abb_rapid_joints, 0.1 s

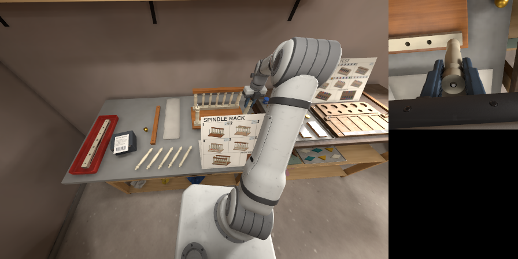R joints 13 32 90 0 58 -21, 624 -125 181, -1 0 -100, 15 -99 0, 25. Torso joints 482. Base. Camera -1 156 706, 62 5 -79, 8 -100 0
MoveAbsJ [12.6,32.3,89.9,0.1,58.3,-21.2], vmax, fine, tool0;
g_MoveTo 24.7;
Set_torso [481.9];
Set_base [0.0,0.0,0.0];

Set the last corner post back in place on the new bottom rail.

MoveAbsJ [12.5,34.0,91.3,0.1,55.1,-21.2], vmax, fine, tool0;
g_MoveTo 0.3;
